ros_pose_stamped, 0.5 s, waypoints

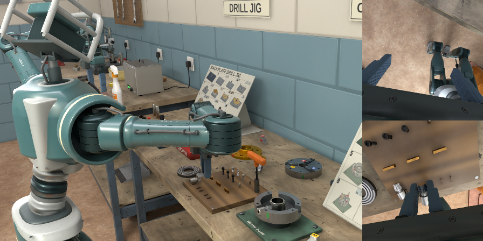R 406 -185 74, 1 0 -100, -28 -96 0, 17. L 269 318 312, 0 0 -100, 0 -100 0, 110. Base. Camera -267 -1118 628, 51 80 -31, 83 -55 -7
right_pose: {position: {x: 0.4055, y: -0.1849, z: 0.0740}, orientation: {x: -0.990, y: 0.139, z: -0.003, w: 0.002}}
right_gripper: {position: 0.0167}
left_pose: {position: {x: 0.2693, y: 0.3181, z: 0.3116}, orientation: {x: 1.000, y: 0.001, z: 0.001, w: 0.001}}
left_gripper: {position: 0.1100}
base: {forward: 0.0000, left: 0.0000, turn_left: 0.000}

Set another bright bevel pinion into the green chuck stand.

right_pose: {position: {x: 0.4182, y: -0.2635, z: 0.0942}, orientation: {x: -0.781, y: 0.625, z: -0.003, w: 0.004}}
right_gripper: {position: 0.0000}
left_pose: {position: {x: 0.2693, y: 0.3180, z: 0.3116}, orientation: {x: 1.000, y: 0.001, z: 0.001, w: 0.001}}
base: {forward: -0.0003, left: -0.0002, turn_left: 0.000}
